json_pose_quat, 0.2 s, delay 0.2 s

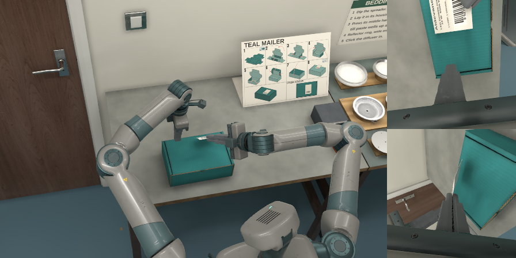R 619 20 190, 64 50 -58, -67 -1 -74, 0. L 663 141 167, 1 0 -100, -100 -1 -1, 0. Base. Camera -414 402 1623, 60 -18 -78, -23 -97 5
{"right": {"position": [0.619, 0.020, 0.190], "rotation": [0.442, -0.702, 0.547, -0.110], "gripper": 0.000}, "left": {"position": [0.663, 0.141, 0.167], "rotation": [0.003, -0.712, 0.702, -0.002], "gripper": 0.000}, "base": [0.000, 0.000, 0.000]}

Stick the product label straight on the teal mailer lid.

{"right": {"position": [0.600, 0.038, 0.141], "rotation": [0.446, -0.701, 0.546, -0.107]}, "left": {"position": [0.665, 0.123, 0.161], "rotation": [0.004, -0.712, 0.702, -0.002], "gripper": 0.002}}
